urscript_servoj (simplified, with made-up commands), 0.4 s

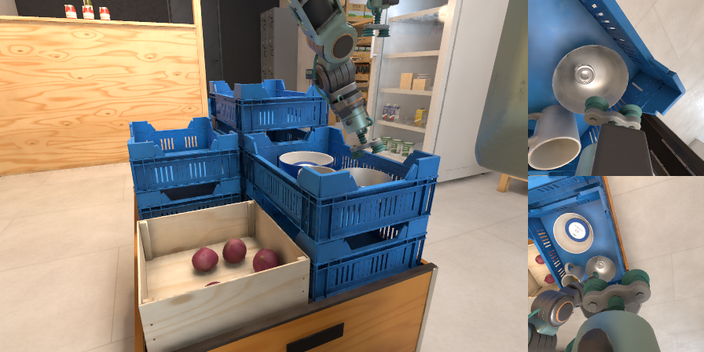R joints 143 0 8 78 13 -65 -5, 624 -215 895, 0 0 -100, 0 -100 0, 40. L joints 107 -8 47 78 21 -40 -45, 496 -115 643, -28 -36 -89, -79 -44 42, 40. Torso joints 432. Camera 4 342 816, 87 -36 -33, -39 -92 -1
right: servoj([2.4916, 0.0062, 0.1481, 1.3579, 0.2215, -1.1307, -0.0861])
right: rq_move(0)
left: servoj([1.8734, -0.1342, 0.8255, 1.3580, 0.3723, -0.6991, -0.7833])
left: rq_move(0)
set_torso([0.432])

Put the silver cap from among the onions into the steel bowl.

right: servoj([2.4909, 0.0061, 0.1478, 1.3570, 0.2214, -1.1307, -0.0862])
left: servoj([2.0674, -0.0806, 0.8815, 1.5400, 0.4267, -0.7043, -0.7023])
